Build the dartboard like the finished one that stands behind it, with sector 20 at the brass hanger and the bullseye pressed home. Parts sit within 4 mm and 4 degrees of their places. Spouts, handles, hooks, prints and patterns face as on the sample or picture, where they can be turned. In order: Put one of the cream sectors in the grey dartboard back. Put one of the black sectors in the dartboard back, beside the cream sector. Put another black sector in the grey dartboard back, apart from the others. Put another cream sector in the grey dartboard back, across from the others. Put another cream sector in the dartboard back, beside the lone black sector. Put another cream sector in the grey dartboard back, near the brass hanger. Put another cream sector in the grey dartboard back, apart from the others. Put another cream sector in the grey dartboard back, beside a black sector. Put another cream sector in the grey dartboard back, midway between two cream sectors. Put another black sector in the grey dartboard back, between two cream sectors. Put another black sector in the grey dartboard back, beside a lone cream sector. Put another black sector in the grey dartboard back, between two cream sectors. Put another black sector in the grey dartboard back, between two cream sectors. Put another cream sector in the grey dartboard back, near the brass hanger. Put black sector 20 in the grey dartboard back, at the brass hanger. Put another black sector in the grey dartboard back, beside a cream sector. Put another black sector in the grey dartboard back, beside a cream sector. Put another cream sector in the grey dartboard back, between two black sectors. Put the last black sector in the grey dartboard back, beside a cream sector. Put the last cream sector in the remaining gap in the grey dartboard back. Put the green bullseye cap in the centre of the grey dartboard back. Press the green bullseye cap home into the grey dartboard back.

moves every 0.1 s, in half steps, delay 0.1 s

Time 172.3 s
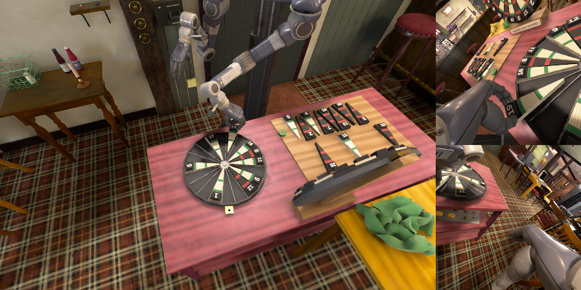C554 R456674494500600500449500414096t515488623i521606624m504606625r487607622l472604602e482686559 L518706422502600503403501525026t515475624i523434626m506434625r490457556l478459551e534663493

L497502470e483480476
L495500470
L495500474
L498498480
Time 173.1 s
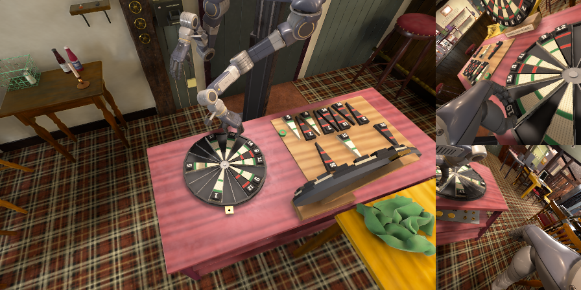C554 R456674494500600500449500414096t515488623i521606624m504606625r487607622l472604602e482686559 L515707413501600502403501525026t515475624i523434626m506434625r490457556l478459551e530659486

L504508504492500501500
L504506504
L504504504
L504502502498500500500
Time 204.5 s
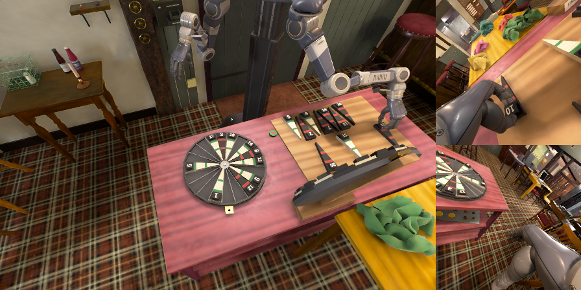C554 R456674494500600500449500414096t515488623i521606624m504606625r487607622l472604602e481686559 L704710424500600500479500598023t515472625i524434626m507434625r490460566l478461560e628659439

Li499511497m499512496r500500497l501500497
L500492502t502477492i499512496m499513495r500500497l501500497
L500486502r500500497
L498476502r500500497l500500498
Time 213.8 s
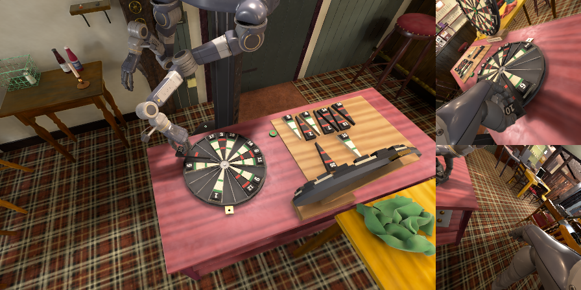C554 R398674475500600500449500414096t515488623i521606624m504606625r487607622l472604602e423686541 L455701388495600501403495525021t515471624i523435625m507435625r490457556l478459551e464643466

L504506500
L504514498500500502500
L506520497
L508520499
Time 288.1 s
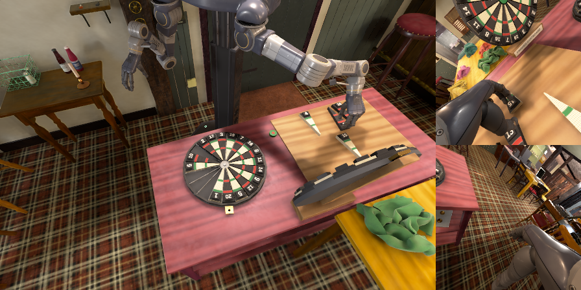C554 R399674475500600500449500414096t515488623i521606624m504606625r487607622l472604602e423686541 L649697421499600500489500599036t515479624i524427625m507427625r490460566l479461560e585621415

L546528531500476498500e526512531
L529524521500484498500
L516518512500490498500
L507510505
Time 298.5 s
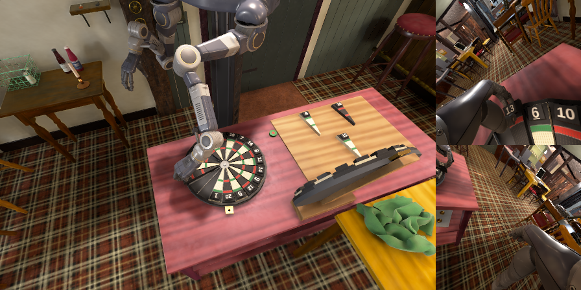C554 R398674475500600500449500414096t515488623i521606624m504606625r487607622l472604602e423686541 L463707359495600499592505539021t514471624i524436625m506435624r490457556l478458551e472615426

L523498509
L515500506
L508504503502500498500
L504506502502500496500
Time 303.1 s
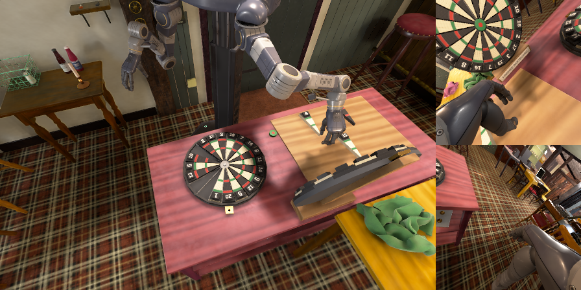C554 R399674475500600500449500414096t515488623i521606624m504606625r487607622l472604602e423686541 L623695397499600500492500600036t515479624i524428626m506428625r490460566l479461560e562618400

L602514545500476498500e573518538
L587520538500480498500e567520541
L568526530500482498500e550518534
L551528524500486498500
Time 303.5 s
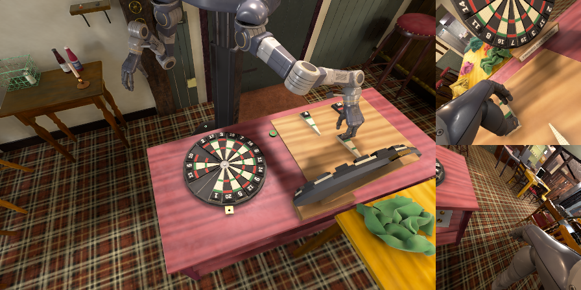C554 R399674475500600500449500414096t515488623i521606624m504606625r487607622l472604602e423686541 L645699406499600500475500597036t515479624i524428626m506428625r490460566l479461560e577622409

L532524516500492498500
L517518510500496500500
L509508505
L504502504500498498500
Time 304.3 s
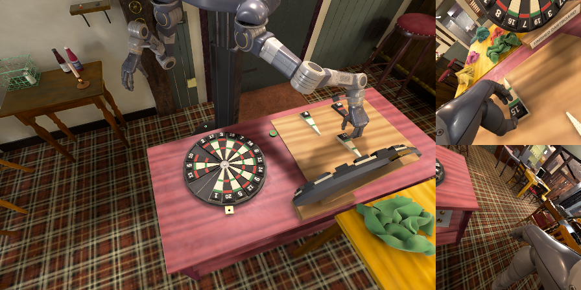C554 R399674475500600500449500414096t515488623i521606624m504606625r487607622l472604602e423686541 L652705409500600500468500595036t515479624i524428626m506428625r490460566l479461560e581626412

hold
hold
L496496502
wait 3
L498506504
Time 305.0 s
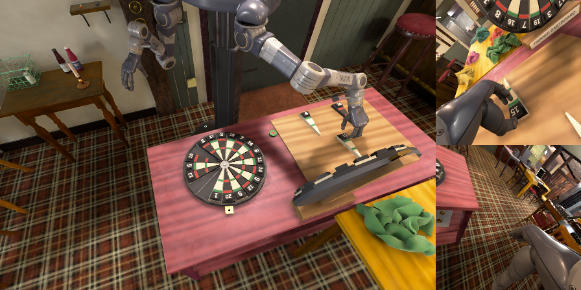C554 R399674475500600500449500414096t515488623i521606624m504606625r487607622l472604602e423686541 L651704409500600500468500595036t515479624i524428626m506428625r490460566l479461560e580626412

L496512502
L496516502
L498516502
L500514502
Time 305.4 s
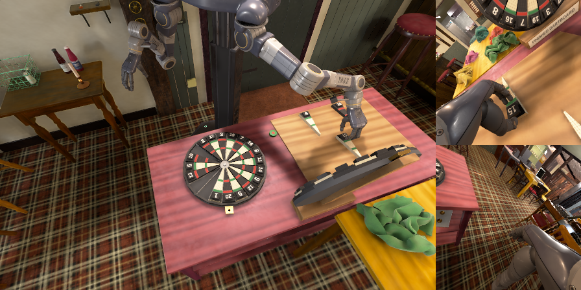C554 R399674475500600500449500414096t515488623i521606624m504606625r487607622l472604602e423686541 L651708409500600500468500595036t515479624i524428626m506428625r490460566l479461560e580627412

L500510502
L498506502
hold
hold
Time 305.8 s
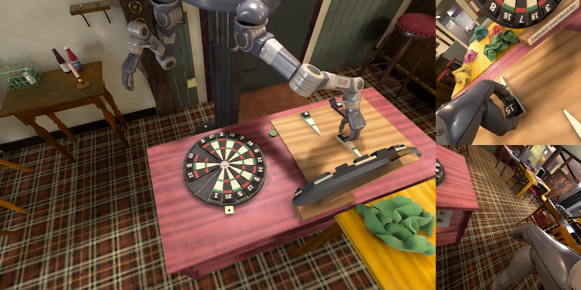C554 R399674475500600500449500414096t515488623i521606624m504606625r487607622l472604602e423686541 L651710409500600500468500595036t515479624i524428626m506428625r490460566l479461560e581629413

hold
Lt500495500i500506500m500505500
L500498504
Li500506500m500505500
Lt500496500i500506500m500506500
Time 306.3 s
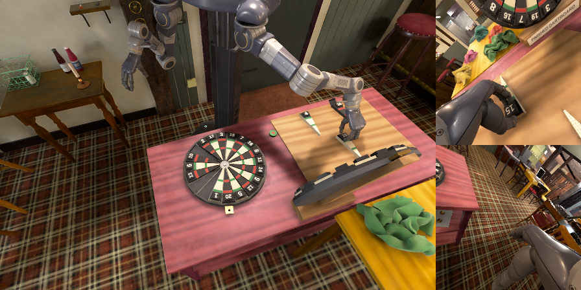C554 R399674475500600500449500414096t515488623i521606624m504606625r487607622l472604602e423686541 L651710409500600500468500595027t515475624i524433626m506432626r490460566l479461560e581629413

Lt500497500i500506500m500505500
Lt500501500i500504500m500506500
Lt501492498i499504498m500503498r500500499l500500499
Lt502483495i499507497m500506496r500500497l500500497
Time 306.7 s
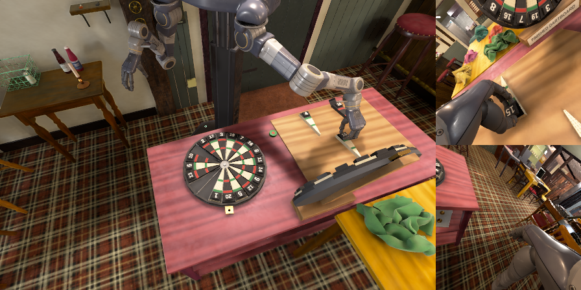C554 R399674475500600500449500414096t515488623i521606624m504606625r487607622l472604602e423686541 L651710409500600500468500595023t515475624i524437626m506437626r490460566l479460560e581629413

Lt503474492i498509496m500508495
Lt502477493i498510497r500500497
Li498511496m499510496r500500497l501500498e498508500
Ll501500498e490530499
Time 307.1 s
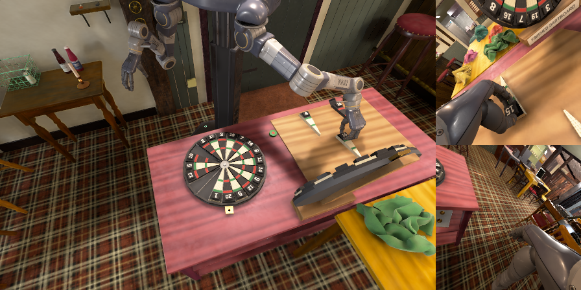C554 R399674475500600500449500414096t515488623i521606624m504606625r487607622l472604602e423686541 L651710409500600500468500595021t515472624i523436625m506436625r490460562l479460557e580630413

Lr500500497l500500498e482548500
Li499511497r500500497l500500498e480556504
Le483558510
L498498502498500500500r500499497l500499498e482558514
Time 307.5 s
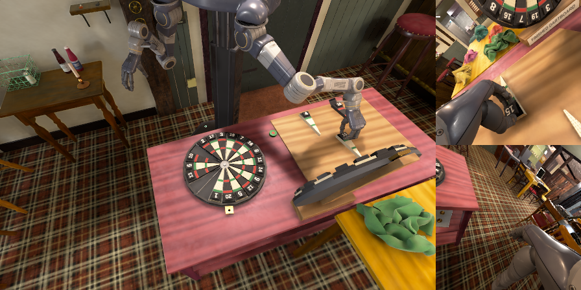C554 R399674475500600500449500414096t515488623i521606624m504606625r487607622l472604602e423686541 L651710409500600501468499595021t515472624i524437625m506436625r491460559l479460554e576642414

Le484556518
L500498502e486554522
Lr499499499l500499498e489550525
Le489548529
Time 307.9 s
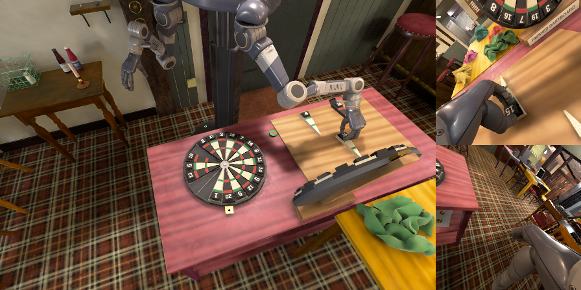C554 R399674475500600500449500414096t515488623i521606624m504606625r487607622l472604602e423686541 L651710409500600500468500595021t515472624i524437625m506436625r491459557l479459552e574651417

Le492546531
Lr500498499e494542533
L498494502e495528525
L498488502
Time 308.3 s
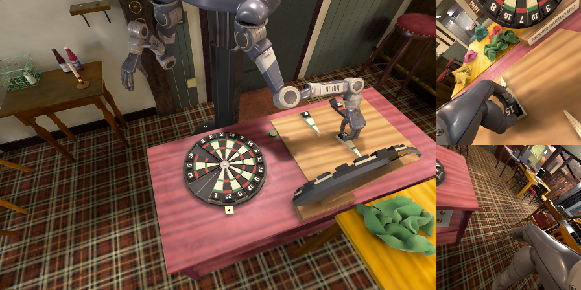C554 R399674475500600500449500414096t515488623i521606624m504606625r487607622l472604602e423686541 L651710409500600500468500595021t515472624i524437625m506436625r490457556l478459551e572662425

L500480504
L500472502
L496462498
L487456495500498500500
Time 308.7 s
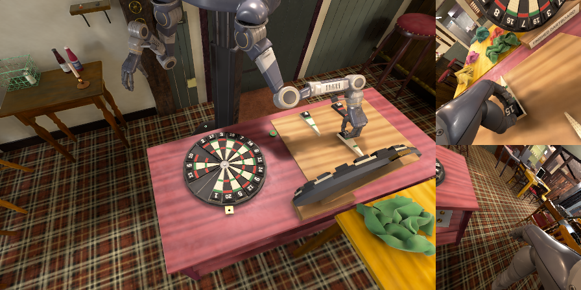C554 R399674475500600500449500414096t515488623i521606624m504606625r487607622l472604602e423686541 L651704409500600500468500595021t515472624i524437625m506436625r490457556l478459551e572661424

L476458487500494500500
L463464474500490500500
L445474464500488500500
L430480454500484500500e424516471
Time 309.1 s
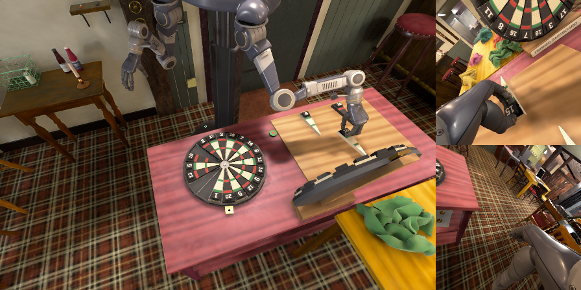C554 R399674475500600500449500414096t515488623i521606624m504606625r487607622l472604602e423686541 L643696403500600500462500592021t515472624i524437625m506436625r490457556l478459551e563662419

L417486445500480500500e404520473
L404494439500478502500e389526485
L396498438500478502500e381526500
L392498440500478500500e381524512
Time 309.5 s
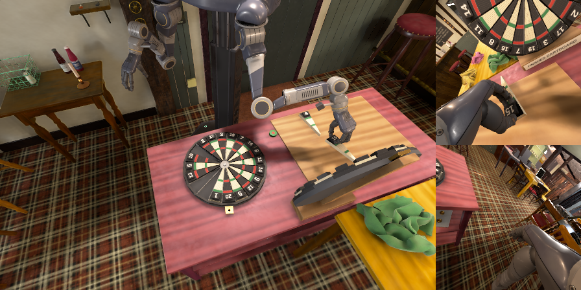C554 R399674475500600500449500414096t515488623i521606624m504606625r487607622l472604602e423686541 L622695390500600500447500585021t515472624i524437625m506436625r490457556l478459551e539668416

L391498444500478500500e384520524
L387498449500478502500e391516533
L384498453500480502500e398514542
L381498460500482500500e405510551
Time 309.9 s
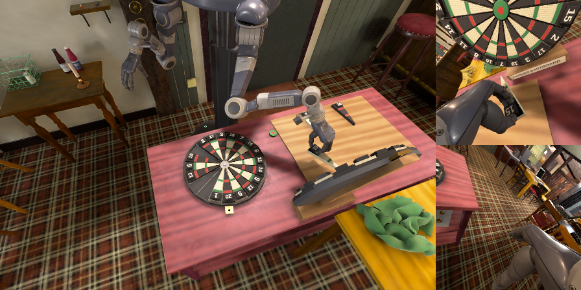C554 R399674475500600500449500414096t515488623i521606624m504606625r487607622l472604602e423686541 L600694379500600500435500576021t515472624i524437625m506436625r490457556l478459551e520671421

L379498468500482500500i498512496m500509497e412506557
L378498476500484502500e421502562
L375498484500486502500e429500567
L374498492500486502500e438498570
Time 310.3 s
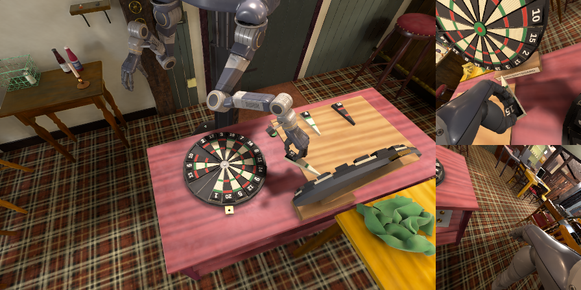C554 R398674475500600500449500414096t515488623i521606624m504606625r487607622l472604602e423686541 L573694373500600500425500567021t514472624i524437625m506436625r490457556l478459551e501673434

L375498500500488502500e446498571
L376500506500490502500e454496570
L377500514500492502500e462494569
L378500520500494502500e468492568
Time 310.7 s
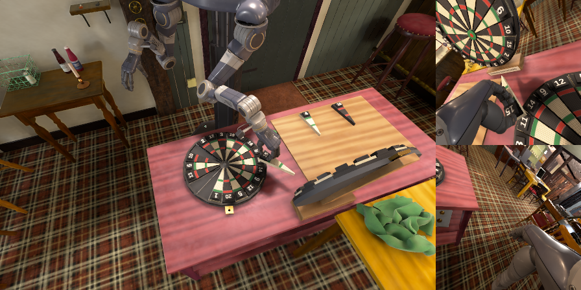C554 R398674475500600500449500414096t515488623i521606624m504606625r487607622l472604602e423686541 L541694374500600499419501559021t514472624i524437625m506436625r490457556l478459551e487672455

L378500526500494502500
L379500530502494502500
L381498534502496502500
L383498536500498500500
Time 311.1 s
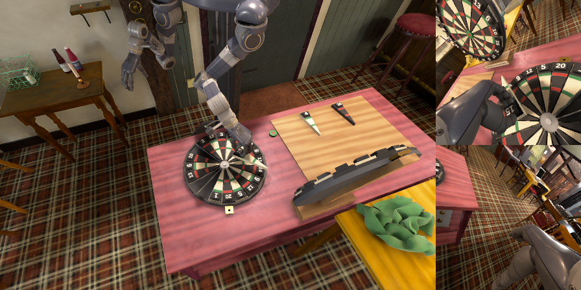C554 R398674475500600500449500414096t515488623i521606624m504606625r487607622l472604602e423686541 L514694381500600500417500556021t514472624i524437625m506436625r490457556l478459551e483671470

L384500540500498500500e483482548
L384500544502498502500e481476543
L386500545502498502500e484476536
L388502545500498502500e483478530
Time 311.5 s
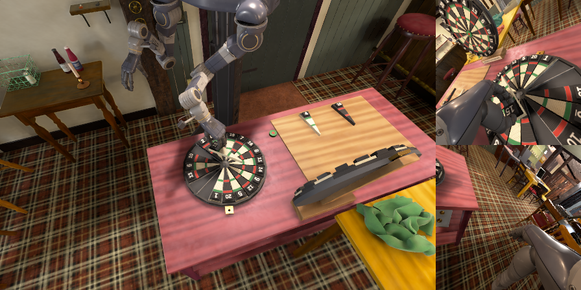C554 R398674475500600500449500414096t515488623i521606624m504606625r487607622l472604602e424686541 L488694391500600500416500554021t514472624i524437625m506436625r490457556l478459551e480666480

L396508542e485478524
L410512539502500504500
L427516531505500505500
L446518524503500506500
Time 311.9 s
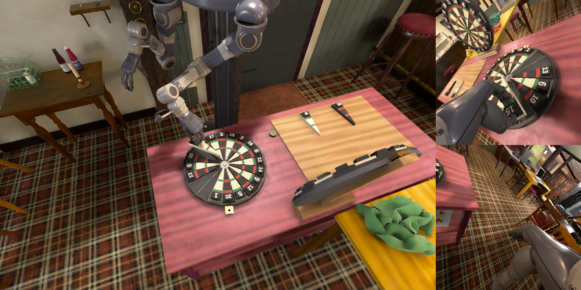C554 R398674475500600500449500414096t515488623i521606624m504606625r487607622l472604602e424686541 L467697400498600501416498554021t514472624i524437625m506436625r490457556l478459551e477662484

L466518516503500506500
L479514510
L491508505
L496502502
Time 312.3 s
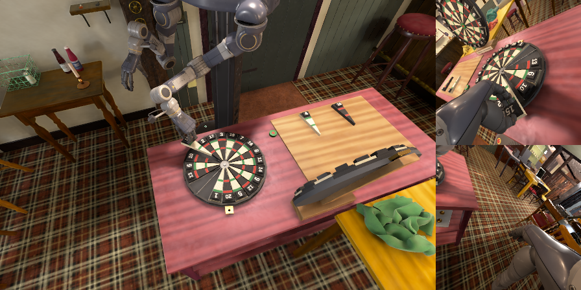C554 R398674475500600500449500414096t515488623i521606624m504606625r487607622l472604602e424686541 L461700402496600502416496554021t514472624i524437625m506436625r490457556l478459551e477662485

L500500502500500502500
hold
hold
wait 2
L504500500t504478493
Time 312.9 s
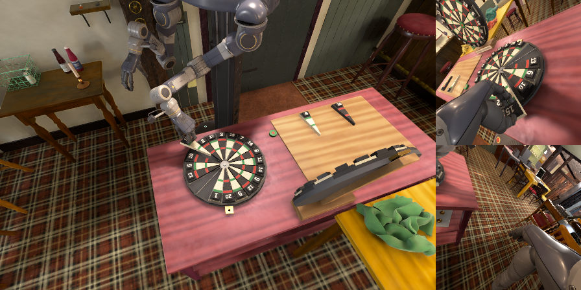C554 R398674475500600500449500414096t515488623i521606624m504606625r487607622l472604602e424686541 L460700402495600502416495554021t514472624i524437625m506436625r490457556l478459551e477662485

L506500499
L506500499
hold
hold
L506506497500498500500
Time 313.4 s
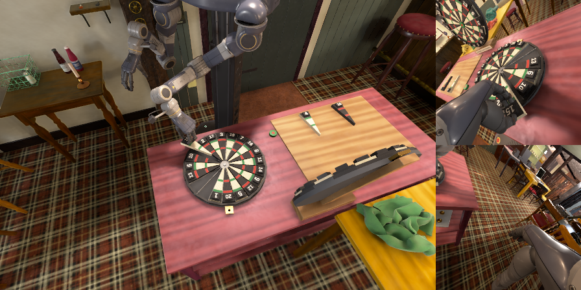C554 R398674475500600500449500414096t515488623i521606624m504606625r487607622l472604602e424686541 L461701402495600502416495554021t515472624i524437625m506436625r490457556l478459551e477662485

L507516495502496498500
L505520495
L508520497
L513516494
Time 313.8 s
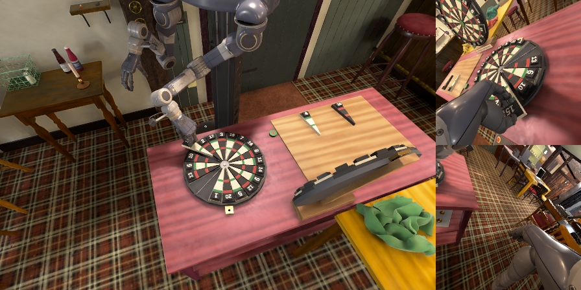C554 R398674475500600500449500414096t515488623i521606624m504606625r487607622l472604602e424686541 L462703401497600503415496552021t515472624i524437625m506436625r490457556l478459551e477663483

L519512492e502504500
L525506487
L526502485
L530502484
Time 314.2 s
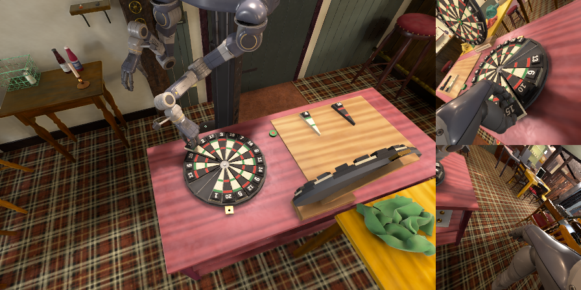C554 R398674475500600500449500414096t515488623i521606624m504606625r487607622l472604602e423686541 L466706399496600503415495552021t515472624i524437625m506436625r490457556l478459551e478664482

L528500485
L521498488498500500500
L515500492
L508504499498500498500
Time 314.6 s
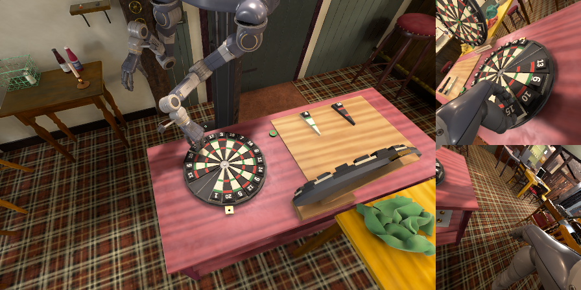C554 R398674475500600500449500414096t515488623i521606624m504606625r487607622l472604602e423686541 L471707395496600502415496552021t515472624i524437625m506436625r490457556l478459551e479666481

L504506502497500494500
L502508502495500495500
L500508502495500495500
L500506502
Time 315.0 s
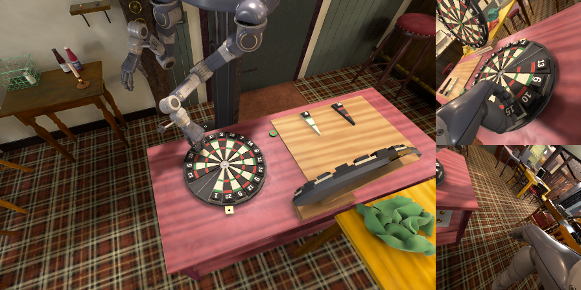C554 R398674475500600500449500414096t515488623i521606624m504606625r487607622l472604602e423686541 L471708396500600500415500553021t515472624i524437625m506436625r490457556l478459551e480667482

L502504502500498498500t502478493
hold
L502500500500500500500
hold
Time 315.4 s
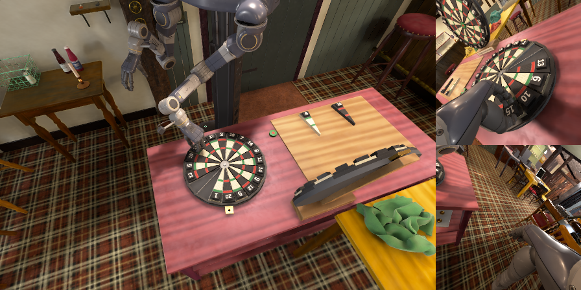C554 R398674475500600500449500414096t515488623i521606624m504606625r487607622l472604602e423686541 L471709396501600499415502552021t515472624i524437625m506436625r490457556l478459551e480667481

hold
Lt502483495i499508497m500507497
Lt500494499i500503499m500502499
L502498502t500501500i500499500m500499500
L502496502t500502500i500498500m500498500
L502492500t500503500i500497500m500497500
L502486500t500504500i500496500m500496500
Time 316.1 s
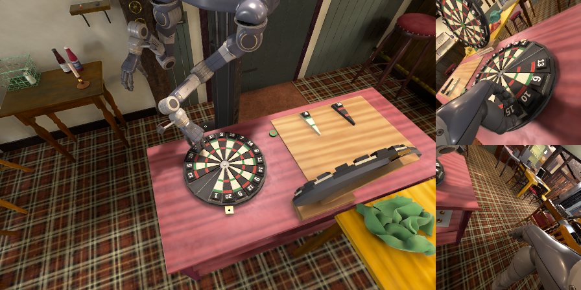C554 R398674475500600500449500414096t515488623i521606624m504606625r487607622l472604602e423686541 L471708396501600499415502552026t515475624i524434625m507434625r490457556l478459551e480667482

L502476502t500505500i500493500m500494500r500502504l500500503
L504470502t500503500r500501503l500501503
L510462501500498500500r500502507l501502506e486484500
L520458500500494502500r500501504l500501503
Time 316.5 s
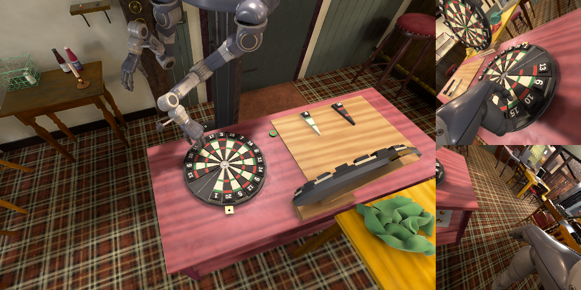C554 R398674475500600500449500414096t515488623i521606624m504606625r487607622l472604602e423686541 L472702396501600499414502552036t514479624i524428625m507428625r490458560l478460554e478665482

L536464500500488502500r500500504
L556470499502482502500r500500502l500500502
L576480499502476502500r500500502
L593488499500472500500r500500502
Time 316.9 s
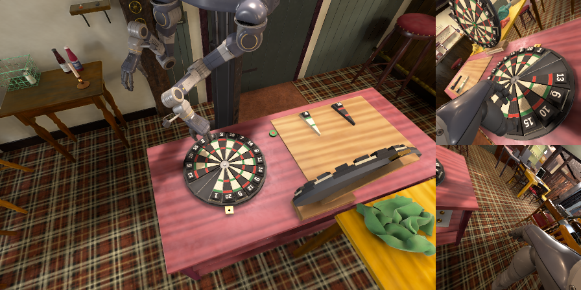C554 R398674475500600500449500414096t515488623i521606624m504606625r487607622l472604602e423686541 L483695395500600500408500540036t514479624i524427625m507428625r490459564l478460557e477664480

L611494499500466500500r500500502l500500502e504508479
L625498500500460500500r500501501e501504470
L631500501500458500500r500501501e501506460
L629500505500458500500l501501501e504508451
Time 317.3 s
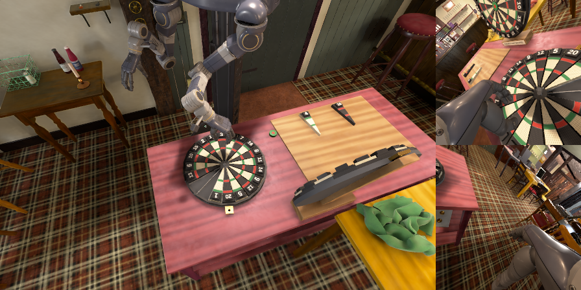C554 R398674475500600500449500414096t515488623i521606624m504606625r487607622l472604602e423686541 L509695395499600500401499512036t514479624i524427625m507428625r490460566l478460559e478666473

L630500509500456498500e505506443
L630500511500456498500
L629500515500458500500
L627500519500458500500
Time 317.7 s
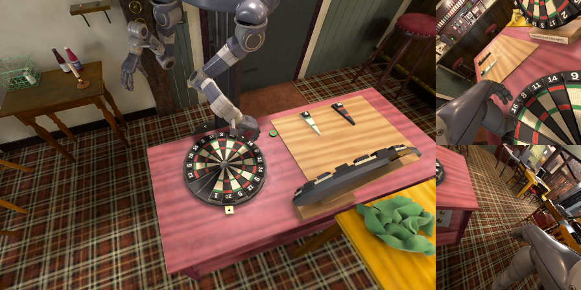C554 R398674475500600500449500414096t515488623i521606624m504606625r487607622l472604602e423686541 L538695397499600500402499478036t514479624i524427625m507428625r490460566l479461560e480667459

L628500523500456498500
L626500528500456498500e532494410
L625500534500456498500e542490409
L623500538500456498500e556490409
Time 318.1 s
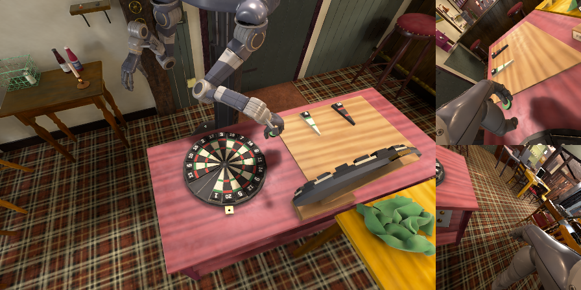C554 R398674475500600500449500414096t515488623i521606624m504606625r487607622l472604602e423686541 L566695403499600500416500446036t514479624i524427625m507428625r490460566l479461560e487666439

L622500544500456500500
L619500551500456500500
L617500555500456498500
L616498559500456498500
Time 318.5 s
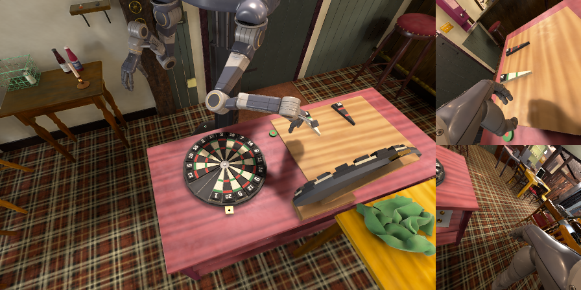C554 R399674475500600500449500414096t515488623i521606624m504606625r487607622l472604602e424686541 L593695413499600500438500421036t514479624i524427625m507428625r490460566l479461560e505663419

L614498565500456498500e610478439
L611500568500458498500e617474450
L607500572500458498500e623474466
L605498574500458498500e631472481
